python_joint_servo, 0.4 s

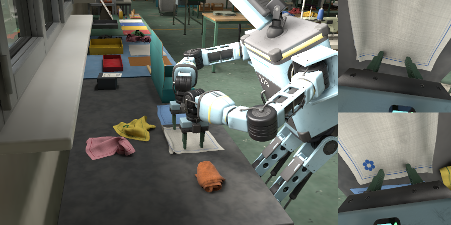R joints 105 16 -91 88 78 -85 -18, 505 -29 19, 1 0 -100, 100 3 1, 60. L joints 97 35 -81 101 74 -91 -25, 498 157 19, -1 0 -100, -100 -1 1, 60. Torso joints 396. Base. Camera 837 1381 710, -17 -90 -40, -98 18 2
right.servo_j([1.841, 0.275, -1.589, 1.541, 1.362, -1.486, -0.320])
right.gripper.move(0.060)
left.servo_j([1.701, 0.616, -1.405, 1.759, 1.286, -1.587, -0.439])
left.gripper.move(0.060)
torso.move(0.396)
base.move(0.000, 0.000, 0.000)

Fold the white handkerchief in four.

right.servo_j([1.829, 0.273, -1.594, 1.532, 1.351, -1.475, -0.325])
left.servo_j([1.687, 0.615, -1.410, 1.747, 1.273, -1.573, -0.439])
